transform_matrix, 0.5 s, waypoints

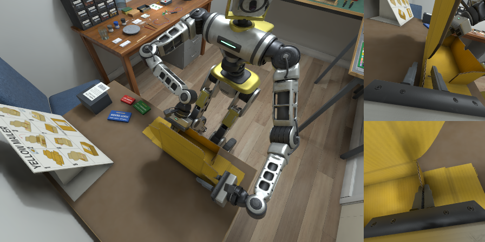R 502 32 30, 61 7 -79, 12 -99 0, 3. L 532 249 33, 11 -93 -35, -99 -12 0, 35. Base. Camera 724 314 691, -41 -39 -83, -70 72 1
right matrix: 0.787 0.116 0.605 0.502 0.093 -0.993 0.070 0.032 0.609 0.001 -0.793 0.030; gripper: 0.003
left matrix: 0.044 -0.993 0.111 0.532 -0.343 -0.119 -0.932 0.249 0.938 0.003 -0.346 0.033; gripper: 0.035
base: 0.000 0.000 0.000

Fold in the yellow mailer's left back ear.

right matrix: 0.785 0.117 0.608 0.502 0.094 -0.993 0.070 0.032 0.612 0.002 -0.791 0.030; gripper: 0.000
left matrix: 0.058 -0.988 0.141 0.489 -0.358 -0.153 -0.921 0.277 0.932 0.003 -0.362 0.034
